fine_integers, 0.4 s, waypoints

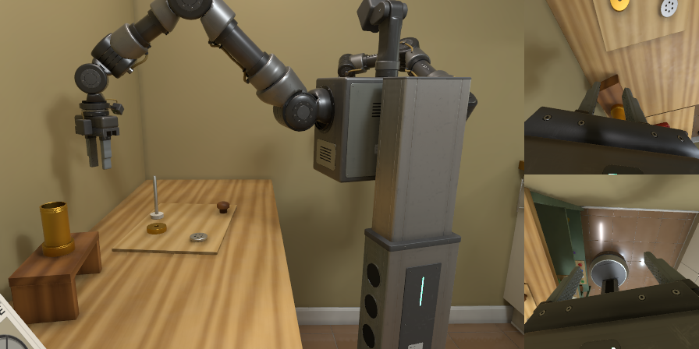R 606 -181 1082, 0 0 -100, 0 -100 0, 110. L 126 768 1084, 0 1 -100, -74 -67 0, 40. Base. Camera -897 639 1283, 93 -28 -23, -28 -96 0
60634,-18089,108168,31410,-6,7,11000,12587,76789,108378,-28691,12693,75,4038,0,0,0

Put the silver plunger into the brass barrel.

60659,-18065,108148,31415,-5,-2,11000,27517,69501,105851,-30049,9084,-8,4038,0,-1,-4
